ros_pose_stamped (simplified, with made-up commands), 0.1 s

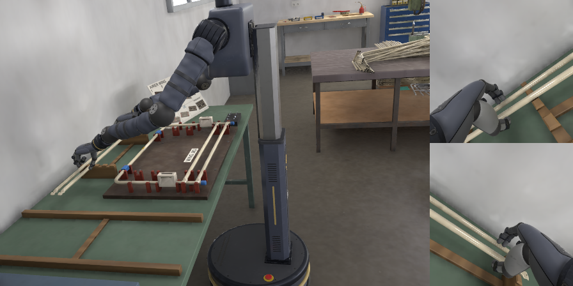R 690 -97 900, 34 1 -94, 94 2 34, 37, tips 15 21 125, 24 72 126, 6 73 125, -10 40 66, -22 39 59. L 683 283 900, 34 1 -94, -94 -2 -34, 36, tips 15 -21 124, 23 -73 125, 6 -72 125, -10 -40 66, -21 -39 60. Base. Camera -301 1628 1562, 25 -89 -37, -97 -23 -11
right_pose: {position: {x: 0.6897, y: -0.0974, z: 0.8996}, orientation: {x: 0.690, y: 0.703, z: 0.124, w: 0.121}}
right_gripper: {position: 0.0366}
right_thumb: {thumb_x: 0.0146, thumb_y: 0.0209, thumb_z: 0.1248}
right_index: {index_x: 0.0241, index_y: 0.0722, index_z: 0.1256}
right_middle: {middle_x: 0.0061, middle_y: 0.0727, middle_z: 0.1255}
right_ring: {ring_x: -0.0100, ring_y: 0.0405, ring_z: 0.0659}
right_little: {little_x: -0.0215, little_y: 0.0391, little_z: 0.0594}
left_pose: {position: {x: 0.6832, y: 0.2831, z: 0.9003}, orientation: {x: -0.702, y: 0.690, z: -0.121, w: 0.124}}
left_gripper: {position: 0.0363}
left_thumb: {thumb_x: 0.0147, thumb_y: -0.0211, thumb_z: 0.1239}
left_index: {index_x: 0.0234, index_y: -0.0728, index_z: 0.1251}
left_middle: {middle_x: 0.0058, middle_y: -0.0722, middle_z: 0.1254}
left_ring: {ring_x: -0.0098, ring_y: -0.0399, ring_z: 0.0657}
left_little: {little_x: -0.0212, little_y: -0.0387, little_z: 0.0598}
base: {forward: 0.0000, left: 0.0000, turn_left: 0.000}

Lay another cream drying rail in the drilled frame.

right_pose: {position: {x: 0.6939, y: -0.0973, z: 0.8894}, orientation: {x: 0.690, y: 0.703, z: 0.124, w: 0.121}}
right_gripper: {position: 0.0259}
right_thumb: {thumb_x: 0.0146, thumb_y: 0.0269, thumb_z: 0.1248}
right_index: {index_x: 0.0241, index_y: 0.0662, index_z: 0.1256}
right_middle: {middle_x: 0.0061, middle_y: 0.0677, middle_z: 0.1255}
right_ring: {ring_x: -0.0101, ring_y: 0.0401, ring_z: 0.0655}
right_little: {little_x: -0.0213, little_y: 0.0392, little_z: 0.0591}
left_pose: {position: {x: 0.6874, y: 0.2832, z: 0.8901}, orientation: {x: -0.702, y: 0.690, z: -0.121, w: 0.125}}
left_gripper: {position: 0.0288}
left_thumb: {thumb_x: 0.0146, thumb_y: -0.0245, thumb_z: 0.1239}
left_index: {index_x: 0.0241, index_y: -0.0695, index_z: 0.1251}
left_middle: {middle_x: 0.0058, middle_y: -0.0672, middle_z: 0.1254}
left_ring: {ring_x: -0.0098, ring_y: -0.0400, ring_z: 0.0658}
left_little: {little_x: -0.0206, little_y: -0.0388, little_z: 0.0593}
